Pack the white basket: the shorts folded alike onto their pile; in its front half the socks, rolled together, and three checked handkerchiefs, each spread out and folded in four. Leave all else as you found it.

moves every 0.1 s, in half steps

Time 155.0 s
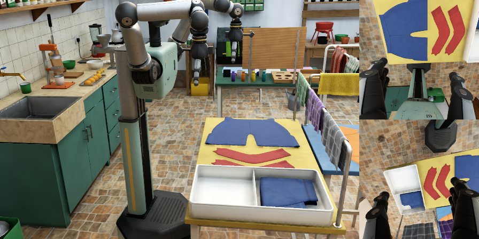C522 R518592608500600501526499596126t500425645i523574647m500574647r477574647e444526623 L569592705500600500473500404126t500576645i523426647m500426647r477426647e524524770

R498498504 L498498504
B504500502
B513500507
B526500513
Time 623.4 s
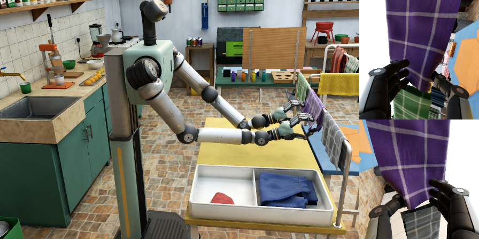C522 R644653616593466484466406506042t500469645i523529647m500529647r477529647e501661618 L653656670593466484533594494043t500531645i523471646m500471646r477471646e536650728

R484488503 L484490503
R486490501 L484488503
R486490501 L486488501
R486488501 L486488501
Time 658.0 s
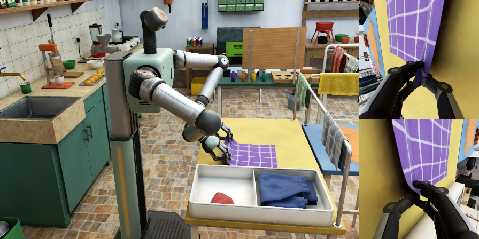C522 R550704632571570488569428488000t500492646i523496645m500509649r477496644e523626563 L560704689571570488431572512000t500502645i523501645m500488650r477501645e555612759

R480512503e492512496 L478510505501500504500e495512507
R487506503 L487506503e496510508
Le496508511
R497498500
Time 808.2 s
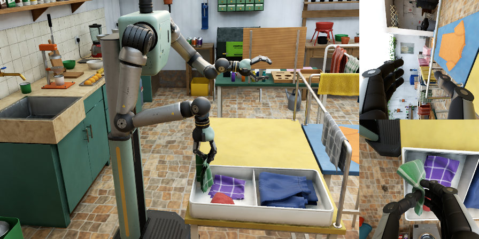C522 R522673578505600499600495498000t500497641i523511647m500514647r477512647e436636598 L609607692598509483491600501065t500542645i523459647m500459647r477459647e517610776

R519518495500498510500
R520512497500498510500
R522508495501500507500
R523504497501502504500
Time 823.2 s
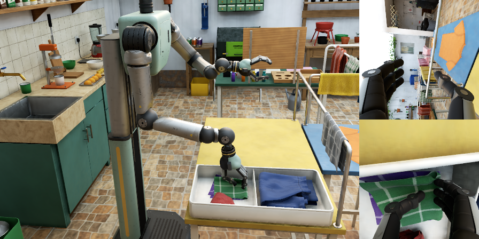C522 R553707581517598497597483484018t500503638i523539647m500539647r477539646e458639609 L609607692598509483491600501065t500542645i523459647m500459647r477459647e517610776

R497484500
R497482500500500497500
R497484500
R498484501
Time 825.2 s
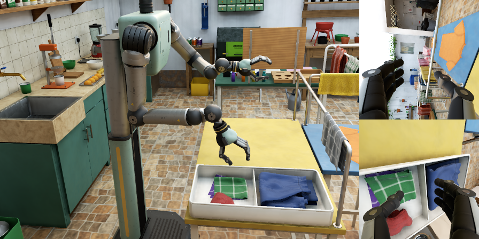C522 R558676583549587491585450484066t500458645i523541647m500541647r477540646e446638620 L609607692598509483491600501065t500542645i523459647m500459647r477459647e517610776

R510458510497500480500
R510458510498498481500
R513458510498498481500
R515458509495500481500
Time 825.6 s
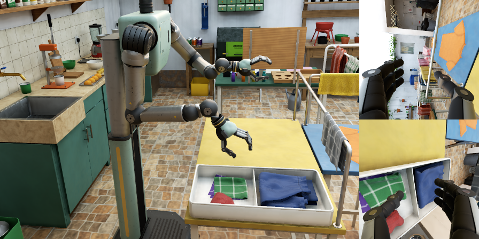C522 R561666586561579490577438487066t500458645i523541647m500541647r477540646e443637623 L609607692598509483491600501065t500542645i523459647m500459647r477459647e517610776

R513460510496500483500
R508476507498500488500
hold
hold
hold
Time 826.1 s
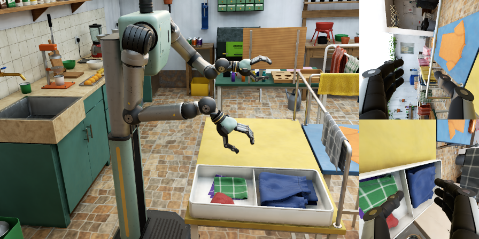C522 R563662587566574488573433487066t500458645i523541647m500541647r477540646e441637622 L609607692598509483491600501065t500542645i523459647m500459647r477459647e517610776

hold
hold
R496500498
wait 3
R500498500
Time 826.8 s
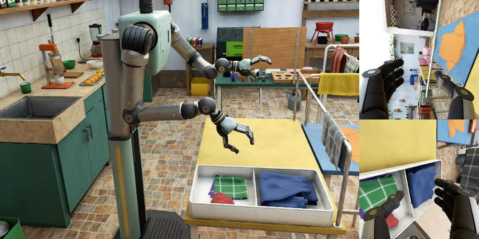C522 R563662587566574488573433487066t500458645i523541647m500541647r477540646e441637622 L609607692598509483491600501065t500542645i523459647m500459647r477459647e517610776

R510490502500500497500
R525474506498500491500e512504477
R542456510497500487500e518506462
R555440517498498481500e528506455
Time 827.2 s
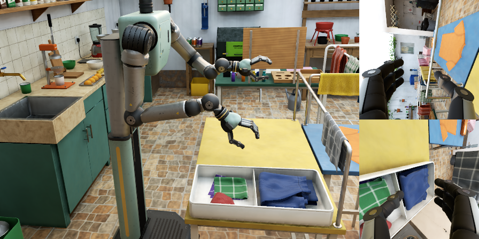C522 R570655589572569488568427488066t500458645i523541647m500541647r477540646e443638618 L609607692598509483491600501065t500542645i523459647m500459647r477459647e517610776

R564426526498498478500e537504447
R569414532497498474500e544502437
R567408539497498471500e548498428
R563404544497496471500e553494422
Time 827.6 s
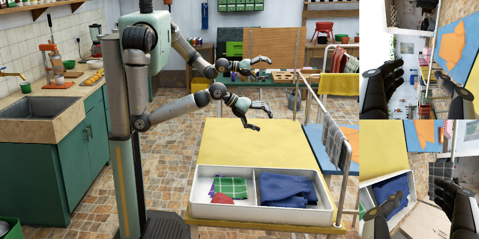C522 R586636597584553488553415491066t500458645i523541647m500541647r477540646e452638604 L609607692598509483491600501065t500542645i523459647m500459647r477459647e517610776

R555406546497496471500e555486418
R543410545497496471500e554478411
R530422540497496471500e551470410
R519434533497496474500e550464409
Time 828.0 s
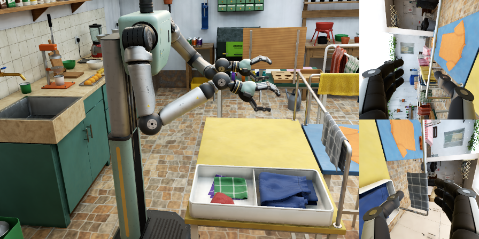C522 R595617606593534489534406494066t500458645i523541647m500541647r477540646e464634585 L609607692598509483491600501065t500542645i523459647m500459647r477459647e517610776

R510446522497498477500e547456411
R502460509498500478500e539452418
R495470497497502480500e531448421
R490480485495502484500e526446428
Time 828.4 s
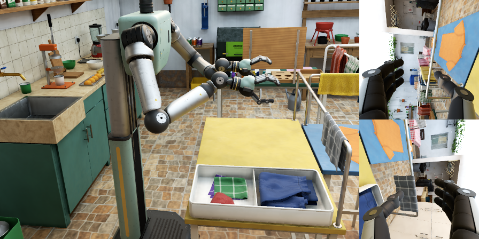C522 R596609607597519488519402496066t500458645i523541647m500541647r477540646e472624566 L609607692598509483491600501065t500542645i523459647m500459647r477459647e517610776

R488484476497504487500e521448437
R486488470498504488500e516452446
R487492467497504490500e511458456
R487494472497504493500e508466468
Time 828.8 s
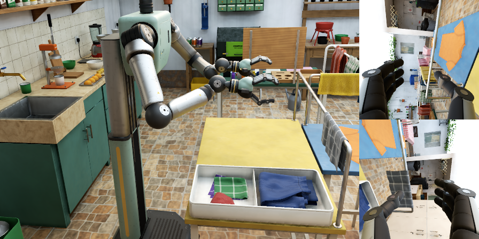C522 R594607601598511485511401498066t500458645i523541647m500541647r477540646e475613553 L609607692598509483491600501065t500542645i523459647m500459647r477459647e517610776

R490494478498504494500e507474477
R493496485e504482486
R495498494499502498500e503492495
Re503498500
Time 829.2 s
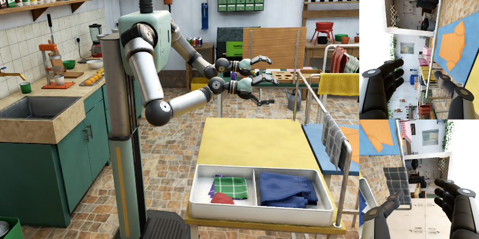C522 R593607598598509483508400498066t500458645i523541647m500541647r477540646e476609550 L609607692598509483491600502065t500542645i523459647m500459647r477459647e517610776

hold
hold
R497498500
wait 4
B500499500
B500493500
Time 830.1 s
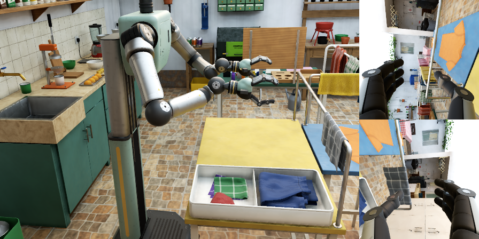C522 R593607598598509483509400499066t500458645i523541647m500541647r477540646e476609550 L609607692598509483491600501065t500542645i523459647m500459647r477459647e517610776

B500483500
R496498495 B500472500
B500461501
B500451501
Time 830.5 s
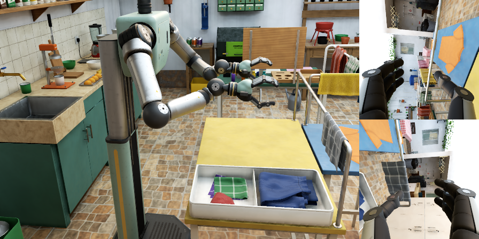C522 R591606590598509483509400499066t500458645i523541647m500541647r477540646e474609538 L608607684598509483491600501065t500542645i523459647m500459647r477459647e515610765

B500445501
B501440500
B501439500
B500437501
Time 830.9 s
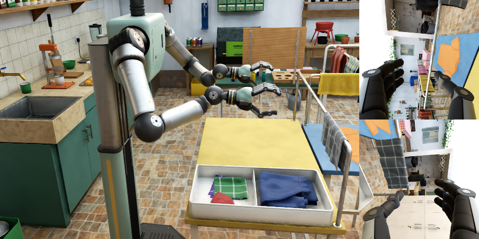C522 R587606561598509483508400499066t500458645i523541647m500541647r477540646e470609513 L603607655598509483491600501065t500542645i523459647m500459647r477459647e510610739

B500438501
B500441501
B500446500
B500453500
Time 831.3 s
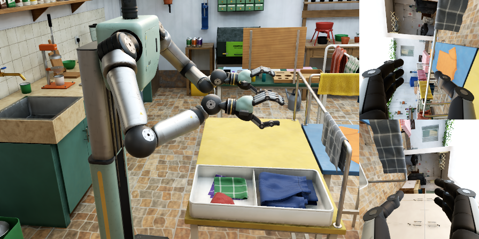C522 R582606535598509483508400498066t500458645i523541647m500541647r477540646e466609487 L598607629598509484491600502065t500542645i523459647m500459647r477459647e505610714

B500463500
B500472501
B501485501
hold
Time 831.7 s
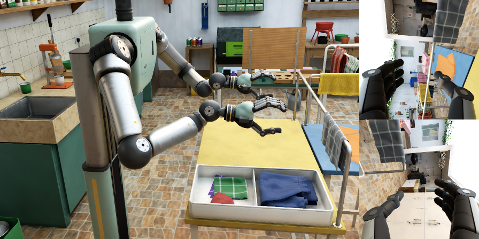C522 R580607522598509484508400498066t500458645i523541647m500541647r477540646e464609475 L596607617598509484491600502065t500542645i523459647m500459647r477459647e503609702

hold
hold
hold
hold
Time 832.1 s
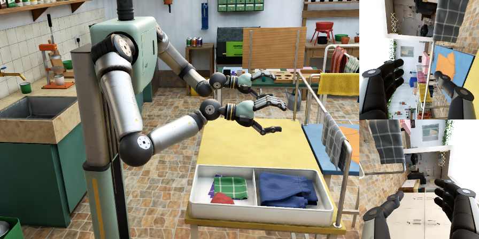C522 R581606525598509484509400499066t500458645i523541647m500541647r477540646e464609475 L596607619598509484491600501065t500542645i523459647m500459647r477459647e503610702

hold
hold
hold
hold
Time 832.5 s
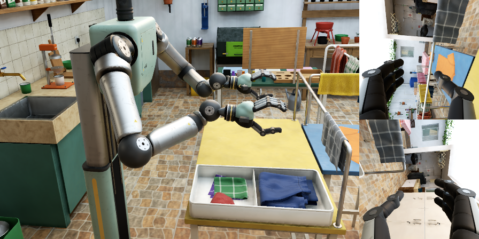C522 R580607523598509484509400499066t500458645i523541647m500541647r477540646e464609475 L596607617598509484491600501065t500542645i523459647m500459647r477459647e503610702

R497500503 L497500503
R497506500e503508500 L497506500e502508499
R497518500e503520500 L497518500e502520499
R497528500e503532500 L497528500e502530499
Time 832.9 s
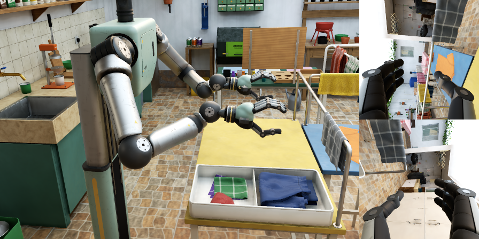C522 R580609523598509484509400499066t500458645i523541647m500541647r477540646e464611475 L596609618598509484491600501065t500542645i523459647m500459647r477459647e503612702

R498538501e501538502 L497538500e502538499
R498548501e500544503 L497548500e499542498
R497546503e500542503 L498546501e499542498
R496542501e500540500 L498542501e500540500
